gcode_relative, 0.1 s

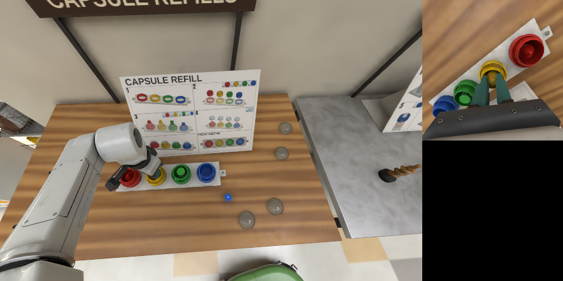R 719 324 59, 0 0 -100, 62 78 0, 19. Base. Head -15 62. Camera 504 179 607, 45 -12 -88, -26 -97 0

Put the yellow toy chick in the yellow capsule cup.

G91 G1 X0.0 Y0.0 Z0.0 A0.0 B0.0 C0.0 S39.6
